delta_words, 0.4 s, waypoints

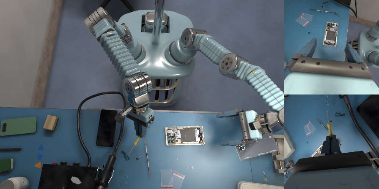R 7 833 142, 5 83 -55, -79 37 49, 8. L 313 800 148, -75 67 -2, -3 0 100, 94. Camera 930, 1 94 34, 100 -1 0

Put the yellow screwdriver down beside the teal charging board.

R left 22 down 20 near 6 tipaway 5 ccw 23 tipleft 15 close 8 L right 0 tipaway 0 open 1
